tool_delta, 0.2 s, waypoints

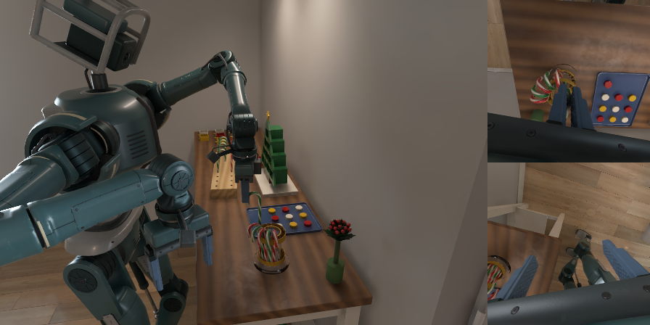R -129 438 483, 0 100 0, -80 0 -60, 96. L -6 446 776, 0 100 1, 4 -1 100, 8. Base. Camera 679, -1 40 92, 100 3 0

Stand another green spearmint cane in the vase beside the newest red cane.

R500500501500502500500 L500499583500500500497 B499500500
